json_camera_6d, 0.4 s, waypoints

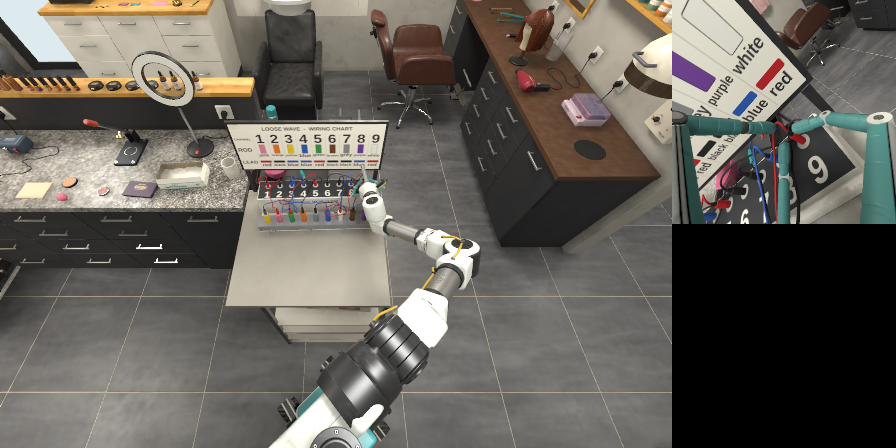R 125 -219 1319, -6 -55 83, 24 80 55, 24, tips 0 -19 167, 16 9 167, -16 9 167. Base. Head -42 57. Camera 2043, 0 -53 -85
{"arm": {"position": [0.125, -0.219, 1.319], "rotation": [0.969, -0.230, -0.085, 0.238, 0.800, 0.551], "gripper": 0.024, "thumb": [0.000, -0.019, 0.167], "index": [0.016, 0.009, 0.167], "middle": [-0.016, 0.009, 0.167]}, "base": [0.000, 0.000, 0.000], "head": [-0.725, 1.003]}

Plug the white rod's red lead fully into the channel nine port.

{"arm": {"position": [0.121, -0.220, 1.334], "rotation": [0.958, -0.266, -0.108, 0.280, 0.786, 0.551], "gripper": 0.024, "thumb": [0.000, -0.019, 0.167], "index": [0.016, 0.009, 0.167], "middle": [-0.016, 0.009, 0.168]}, "base": [0.000, 0.000, 0.000], "head": [-0.723, 1.003]}
